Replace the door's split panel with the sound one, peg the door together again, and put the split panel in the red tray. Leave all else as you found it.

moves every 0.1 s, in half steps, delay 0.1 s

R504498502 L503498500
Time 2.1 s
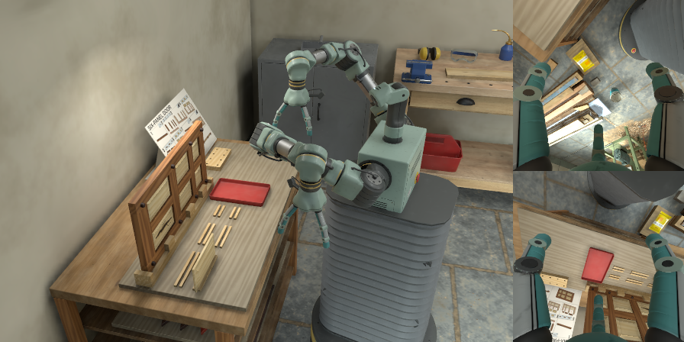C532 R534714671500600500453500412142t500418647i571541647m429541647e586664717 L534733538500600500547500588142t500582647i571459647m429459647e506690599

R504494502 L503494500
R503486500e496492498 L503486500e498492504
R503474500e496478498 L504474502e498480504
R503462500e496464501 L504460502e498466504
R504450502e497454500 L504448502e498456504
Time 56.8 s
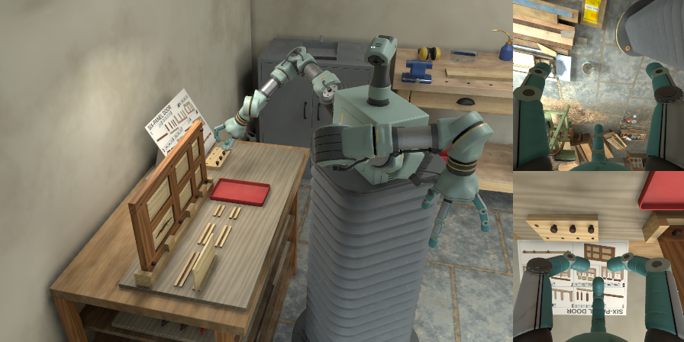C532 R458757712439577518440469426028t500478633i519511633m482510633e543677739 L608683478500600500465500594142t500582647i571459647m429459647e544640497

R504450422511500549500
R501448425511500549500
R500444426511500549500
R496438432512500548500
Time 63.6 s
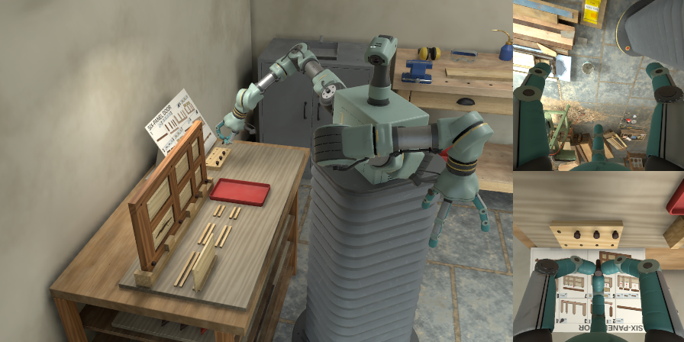C532 R459764734460591512433480429010t500487631i511506632m489506632e541674738 L608683478500600500465500594142t500582647i571459647m429459647e544640497

R501542581488498455500
R501540578489498457500
R501542568490498461500
R499544554491500468500
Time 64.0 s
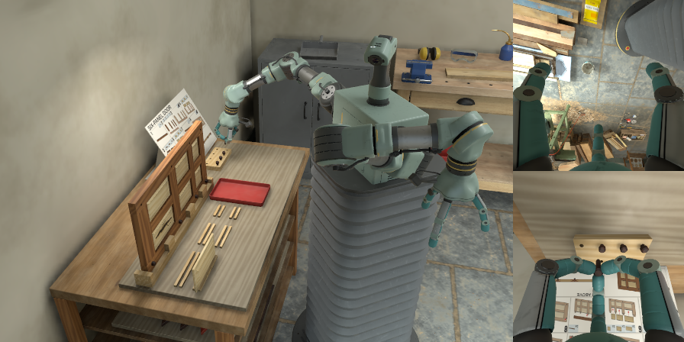C532 R460772748485599504429493430010t500487631i511506632m489506632e530685734 L608683478500600500465500594142t500582647i571459647m429459647e544640497

R499544535493500477500
R500536521497500484500
R502522511
hold
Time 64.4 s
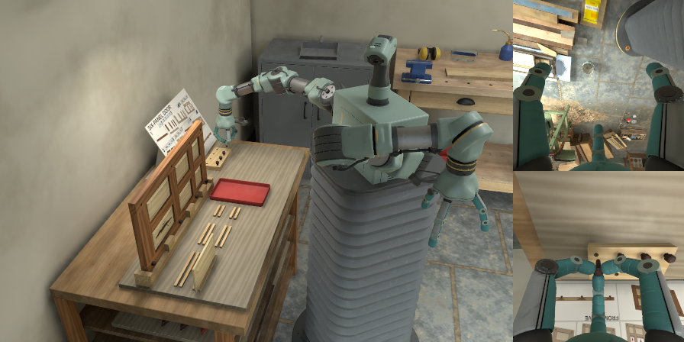C532 R460779754499600500429499429010t500487631i511506632m489506632e521695728 L608683478500600500465500594142t500582647i571459647m429459647e544640497

hold
R503498500500502500500
hold
Rt500505498i493495495m508495494
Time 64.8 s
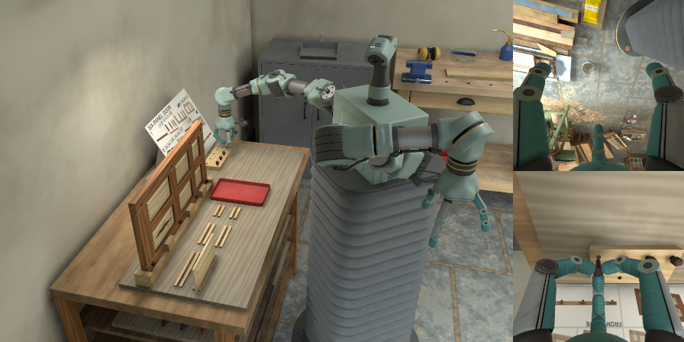C532 R460780755500600500429500430010t500487631i511506632m489506632e520696727 L608683478500600500465500594142t500582647i571459647m429459647e544640497

hold
R502498499
R502502499
R503508497
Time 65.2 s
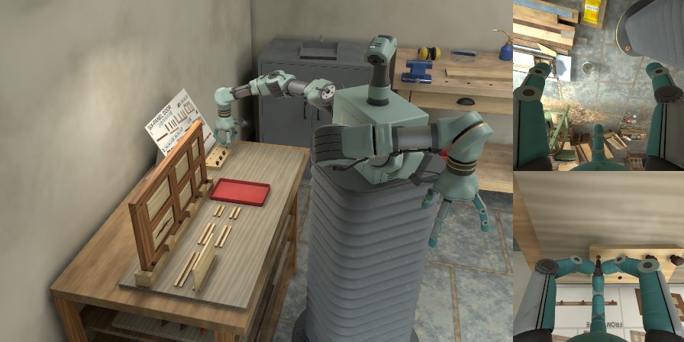C532 R459780754500600500429500430010t500486632i511506632m489506632e520696727 L608683478500600500465500594142t500582647i571459647m429459647e544640497

R503510497
R503512497
R502510499
R502510499
